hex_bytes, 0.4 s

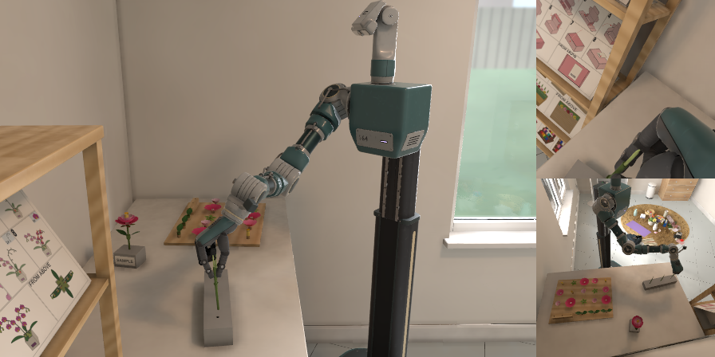R -134 556 1080, 6 98 -21, -97 1 -25, 0, tips 16 37 124, 17 53 125, 7 44 66, -10 42 59, -21 40 53. Base. Camera 727, 0 28 96, 100 0 0

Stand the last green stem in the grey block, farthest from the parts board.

7F57E78717928097E6FE7800800800800800800800800800800800800800800800800800800
